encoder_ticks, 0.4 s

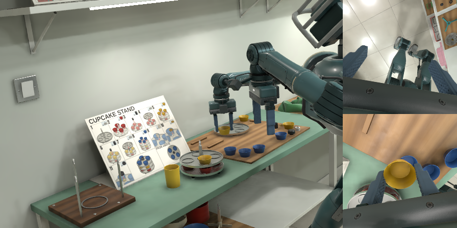R joints 76 59 -74 103 -96 96 -57, 453 -301 121, -1 0 -100, -99 -16 1, 51. L joints 126 68 -93 126 -61 106 -104, 311 268 302, 0 0 -100, 26 -97 0, 110. Torso joints 385. Base. Camera 366 1520 689, 16 -95 -26, -98 -14 -10
2911,2723,1209,3217,957,3142,1400,51,3483,2826,987,3479,1355,3257,867,110,385,0,0,2048

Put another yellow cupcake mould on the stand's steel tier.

2960,2486,1190,3002,924,3159,1424,46,3483,2826,988,3479,1356,3257,867,110,384,0,0,2048
